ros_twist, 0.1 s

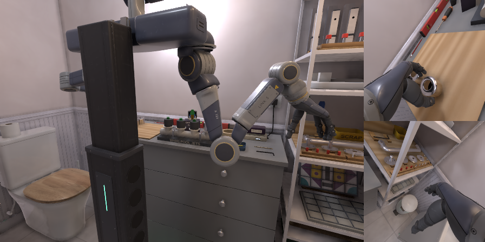R 209 -564 189, 0 1 -100, 50 -87 -1, 96, tips 15 -12 123, 21 106 124, 4 106 125, -13 107 122, -28 104 102. L 435 505 70, 0 0 -100, -91 42 0, 70, tips 15 -4 124, 24 -88 125, 6 -89 125, -10 -40 66, -21 -39 59. Base. Camera -524 -485 388, 85 47 -24, 48 -88 -1

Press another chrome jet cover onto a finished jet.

right_twist: {linear: {x: 0.000, y: 0.000, z: 0.000}, angular: {x: 0.00, y: 0.00, z: 0.00}}
right_gripper: {position: 0.096}
right_thumb: {thumb_x: 0.000, thumb_y: 0.000, thumb_z: 0.000}
right_index: {index_x: 0.000, index_y: 0.000, index_z: 0.000}
right_middle: {middle_x: 0.000, middle_y: 0.000, middle_z: 0.000}
right_ring: {ring_x: 0.000, ring_y: 0.000, ring_z: 0.000}
right_little: {little_x: 0.000, little_y: 0.000, little_z: 0.000}
left_twist: {linear: {x: 0.000, y: 0.000, z: -0.042}, angular: {x: 0.00, y: 0.00, z: 0.00}}
left_gripper: {position: 0.061}
left_thumb: {thumb_x: 0.001, thumb_y: -0.025, thumb_z: 0.000}
left_index: {index_x: 0.000, index_y: 0.027, index_z: 0.000}
left_middle: {middle_x: 0.000, middle_y: 0.027, middle_z: 0.000}
left_ring: {ring_x: 0.000, ring_y: 0.000, ring_z: 0.000}
left_little: {little_x: 0.000, little_y: 0.000, little_z: 0.000}
cmd_vel: {linear: {x: 0.000, y: 0.000}, angular: {z: 0.00}}
